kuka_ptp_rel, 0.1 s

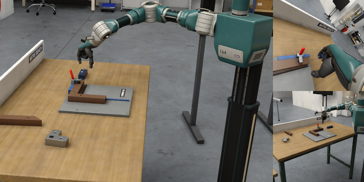R joints 102 84 -114 88 -128 80 -87, 449 -619 141, -3 -3 -100, 12 -99 3, 45, tips 15 5 125, 15 86 125, 6 44 74, -10 40 66, -22 39 60. Torso joints 797. Base. Camera 1593 1022 793, -63 -68 -37, -75 66 5

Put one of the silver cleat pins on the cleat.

PTP_REL {A1 -0.15, A2 0.61, A3 0.07, A4 -0.98, A5 -0.62, A6 -1.18, A7 -4.91}
GRIP(38.3)
SET_thumb({thumb_x 0.0, thumb_y 1.0, thumb_z 0.0})
SET_index({index_x 0.0, index_y -1.2, index_z 0.0})
